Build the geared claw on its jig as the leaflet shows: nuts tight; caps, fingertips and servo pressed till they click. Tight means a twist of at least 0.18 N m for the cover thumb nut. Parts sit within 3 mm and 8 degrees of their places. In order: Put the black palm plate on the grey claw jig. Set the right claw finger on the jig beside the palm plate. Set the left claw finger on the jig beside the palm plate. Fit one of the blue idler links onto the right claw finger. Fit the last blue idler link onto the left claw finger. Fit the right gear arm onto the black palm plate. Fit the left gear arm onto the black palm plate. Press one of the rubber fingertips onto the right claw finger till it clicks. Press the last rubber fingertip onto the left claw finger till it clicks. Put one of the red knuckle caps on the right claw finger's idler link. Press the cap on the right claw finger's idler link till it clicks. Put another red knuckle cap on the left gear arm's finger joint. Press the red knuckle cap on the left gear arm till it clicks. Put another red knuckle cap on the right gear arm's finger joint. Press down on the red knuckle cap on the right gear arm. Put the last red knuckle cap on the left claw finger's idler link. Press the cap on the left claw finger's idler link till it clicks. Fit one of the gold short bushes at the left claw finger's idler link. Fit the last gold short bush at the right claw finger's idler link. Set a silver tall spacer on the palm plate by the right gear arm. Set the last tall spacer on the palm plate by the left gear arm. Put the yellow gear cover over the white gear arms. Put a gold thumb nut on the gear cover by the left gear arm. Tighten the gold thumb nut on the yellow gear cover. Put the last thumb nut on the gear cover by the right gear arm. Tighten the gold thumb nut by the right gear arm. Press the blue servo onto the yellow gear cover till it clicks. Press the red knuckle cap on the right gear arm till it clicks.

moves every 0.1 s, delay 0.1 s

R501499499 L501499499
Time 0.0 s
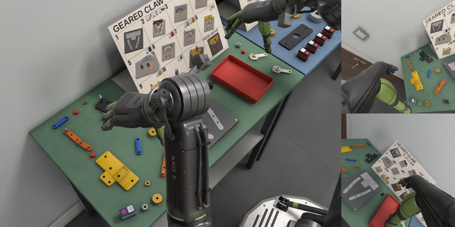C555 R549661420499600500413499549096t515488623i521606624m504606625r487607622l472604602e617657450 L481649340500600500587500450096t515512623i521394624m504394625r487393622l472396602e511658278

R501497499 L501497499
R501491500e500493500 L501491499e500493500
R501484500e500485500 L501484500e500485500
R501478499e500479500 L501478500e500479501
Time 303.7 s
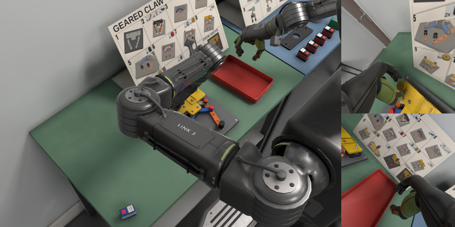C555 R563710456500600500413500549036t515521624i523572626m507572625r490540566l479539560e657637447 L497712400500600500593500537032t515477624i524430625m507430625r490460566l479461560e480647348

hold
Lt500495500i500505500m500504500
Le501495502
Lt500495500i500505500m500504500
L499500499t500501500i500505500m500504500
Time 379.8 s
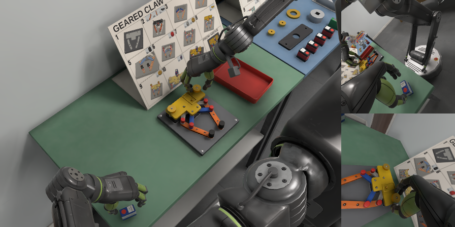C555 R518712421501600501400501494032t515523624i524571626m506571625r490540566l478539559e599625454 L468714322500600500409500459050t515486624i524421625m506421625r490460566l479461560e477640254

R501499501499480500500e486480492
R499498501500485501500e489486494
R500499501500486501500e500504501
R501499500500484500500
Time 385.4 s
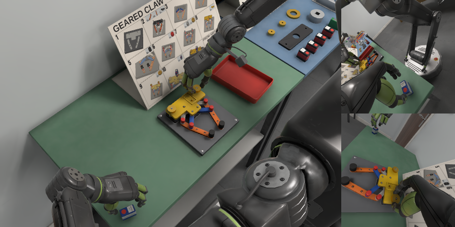C555 R517713421500600500407500464018t514528624i524562625m506562625r490542556l478542551e596619451 L468714322500600500409500459050t515486624i524421625m506421625r490460566l479461560e477641254

R503502499500517499500e517527510
R503502500500525500500
R502501501501532500500
R502501501501536500500
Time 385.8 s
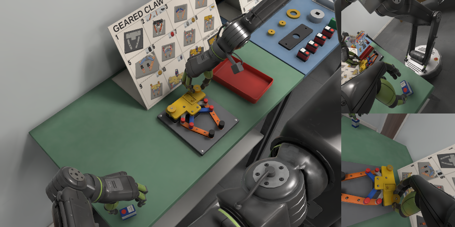C555 R517713421500600499400500491018t513529624i524562625m506563625r490542556l478542551e601627454 L468714322500600500409500459050t515486624i524421625m506421625r490460566l479461560e477641254

R502501501501539500500t505519495m499491497r500501499e489524497
R502501500501543500500
R502501500501546499500e467515490
R501501500501548499500
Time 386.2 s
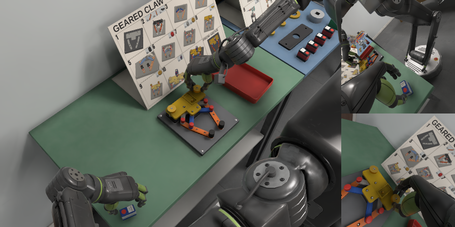C555 R517713421499600500412499548018t515528624i524562625m506562625r490543556l478542551e597639454 L468714322500600500409500459050t515486624i524421625m506421625r490460566l479461560e477641254

R501501500501548499500e461517483
R502501500501548499500e461510481
R502501500501548499500
R502501500501548499500e467509479
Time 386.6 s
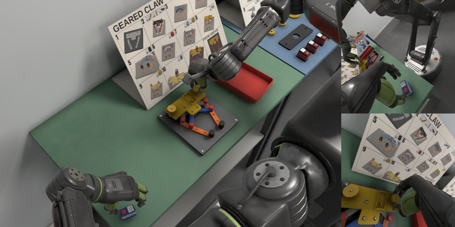C555 R518713421499600500475500597018t515528624i524562625m505562625r490543556l478542551e578646445 L468714322500600500409500459050t515486624i524421625m506421625r490460566l479461560e477641254

R502500500501544499500e471504480
R502500499501538499500e477502483
R502501499500527499500
R501500500500513499500
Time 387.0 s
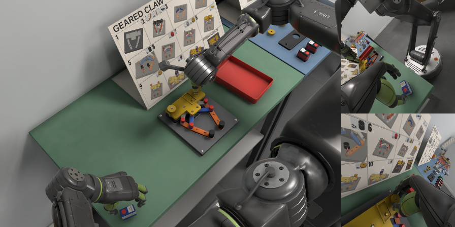C555 R518713421500600501531500595018t515528624i524562625m505562625r490543556l478542551e570646439 L468714322500600500409500459050t515486624i524421625m506421625r490460566l479461560e477641254

hold
hold
Rt503516495i498491497m501494498
R502499500500497500500t501506499i499496499m500498499
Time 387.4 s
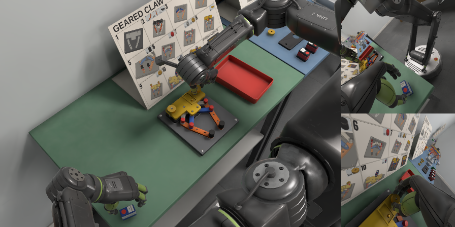C555 R518713421500600501542499591018t515528624i524562625m505562625r490543556l478542551e568647437 L468714322500600500409500459050t515486624i524421625m506421625r490460566l479461560e477641254

R502499500500486500500t500499500i500501500m500501500
R502499500499474499500t500497500i500503500m499503500e509487509
R502499500499463499500t500496500i500505500m500505500
R501499500500456500500t500495500i500507500m500507500r500499502l500500502
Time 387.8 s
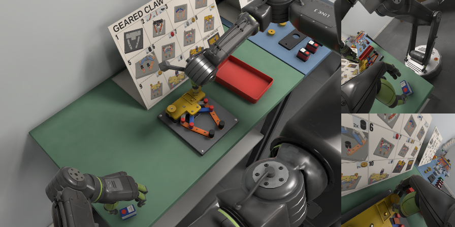C555 R518713421501600500506500600025t515525625i524565625m505565625r490543556l478542551e573643441 L468714322500600500409500459050t515486624i524421625m506421625r490460566l479461560e477641254

R502499500500454501500i500505500m501505500r500498506l501498505e526481518
R502499500499453500500t500499500r500499504l500499503
R501499500499452500500t500501500r500499507l501498505
R501499500499453501500e535486515
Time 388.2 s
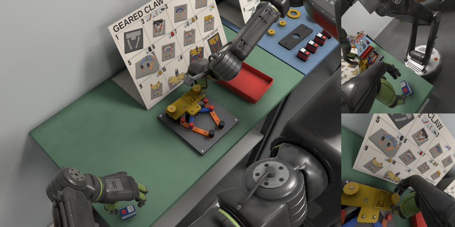C555 R518713421501600500439500579033t515522625i524570625m506570625r490541561l478540555e586636449 L468714322500600500409500459050t515486624i524421625m506421625r490460566l479461560e477641254

R501499500499454501500
R501498500499455500500i499500500r500500502l500500502
R501499501499458500500e521482505
R500499501499462501500
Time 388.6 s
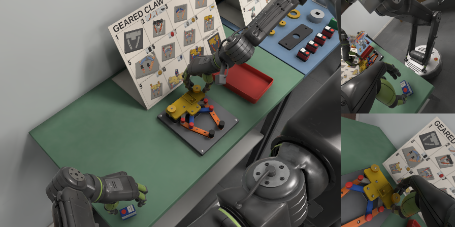C555 R518713421501600501405501530032t515523625i524570625m506570625r490540565l479539559e596631453 L468714322500600500409500459050t515486624i524421625m506421625r490460566l479461560e477641254

R500499501499466501500e505483499
R501499501499470500500e500485498 Le499498500
R501498501499476500500
R500497501500482501500e486479492
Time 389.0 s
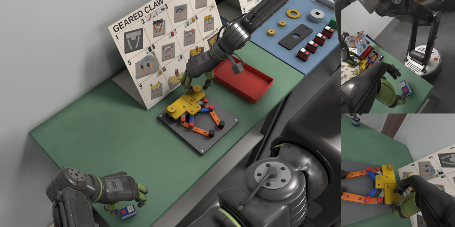C555 R518713421501600500403501477032t515523625i523570625m506570625r490540566l478539559e597620452 L468713322500600500409500459050t515486624i524421625m506421625r490460566l479461560e477640254

R500499501500485501500e493492496
R500499501500486501500
R500499499500483500500e515534510
R502500499500477500500e519551511
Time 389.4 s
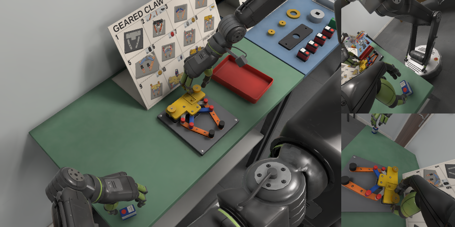C555 R517713421500600501409500458032t515523625i523570625m506570625r490540566l478539559e596620452 L468714322500600500409500459050t515486624i524421625m506421625r490460566l479461560e477641254

R502499500499471500500
R501499500499465500500
R500499499500460501500
R501499499500456501500
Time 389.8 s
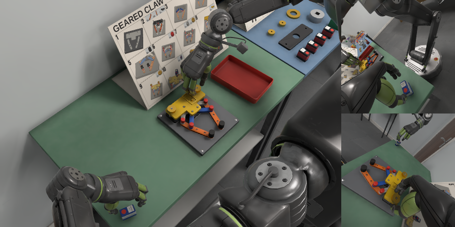C555 R517713421500600500444500417032t515523625i523570625m506570625r490540566l478539559e598642454 L468714322500600500409500459050t515486624i524421625m506421625r490460566l479461560e477640254

R501499499500454500500e463512487
R501499499500452500500
R501499500500452500500e458503480
R502500500500452500500
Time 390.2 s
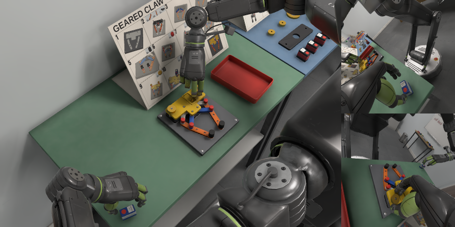C555 R517713421500600499503499400032t515523625i523570625m506570625r490540566l478539559e586645449 L468714322500600500409500459050t515486624i524421625m506421625r490460566l479461560e477640254

R502499500501454500500e459498476
R502499500501460500500
R501499501501469500500e474494482
R502500501501483500500
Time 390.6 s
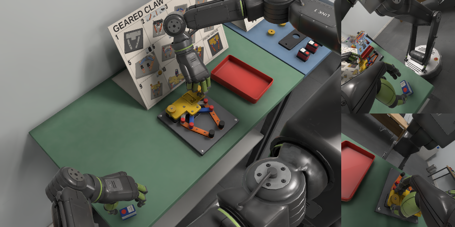C555 R517713420500600498562499422032t515523625i523570625m506570625r490540566l478539559e571645440 L468714322500600500409500459050t515486624i524421625m506421625r490460566l479461560e477640254

hold
R502499501501499500500
hold
Rt500506500i500496500m500495500
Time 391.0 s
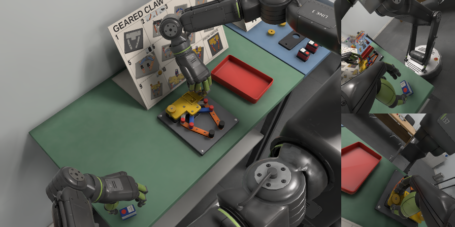C555 R517713421500600499570499428032t515523625i523570625m506570625r490540566l478539559e568644437 L468714322500600500409500459050t515486624i524421625m506421625r490460566l479461560e477641254

hold
Rt500506500i500496500m500495500
Rt500500499i500496500m500495500
Ri500496500m500495500
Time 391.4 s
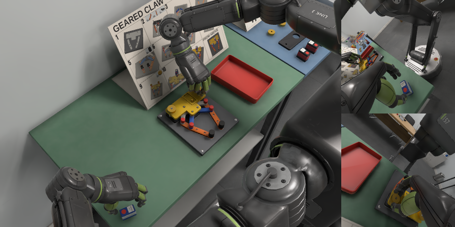C555 R517713421500600499570500428023t515527625i523566625m506565626r490540566l478539559e568644437 L468714322500600500409500459050t515486624i524421625m506421625r490460566l479461560e477641254

Ri500498500m500499500
Rt501510498i500498499m500498498r500500499l501500499
Rt501519496i499496498m500495497r500500497l501500497
Rt502523493i499493497m500491496
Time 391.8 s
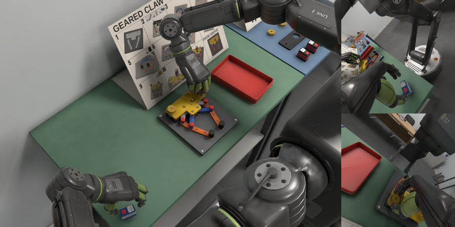C555 R517713421500600499570500428021t515528624i524564625m506563625r490540565l479539558e568644437 L468714322500600500409500459050t515486624i524421625m506421625r490460566l479461560e477641254

R501499500t502520494i499491497r500500497l501500497
R502499500500503500500r500500497l500500498
R502500499500515500500l500500498
R502500499500528500500r500500497l500500498
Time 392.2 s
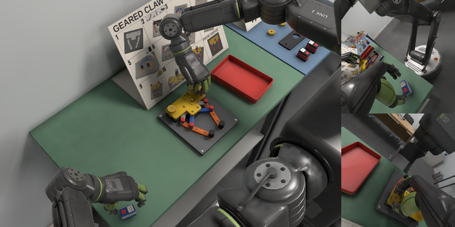C555 R517713421500600500562500422019t515529624i524564625m507563625r490540561l479539555e569644439 L468714322500600500409500459050t515486624i524421625m506421625r490460566l479461560e477641254

R502500500500538500500e527500519
R501501500500544500500r500501497l500501498
R501501500500547500500e538497521
R501501500500548500500
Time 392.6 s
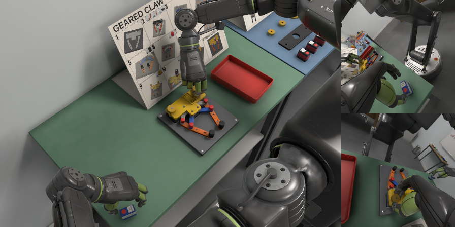C555 R517713421500600500513500401019t515529624i524564625m507562625r490541558l479540553e579644445 L468714322500600500409500459050t515486624i524421625m506421625r490460566l479461560e477641254

R502501500500548500500t503519494r500501498l500501499
R502501500500548501500e536489514
R502501500500545501500
R502501500500541500500r500501499l500501499
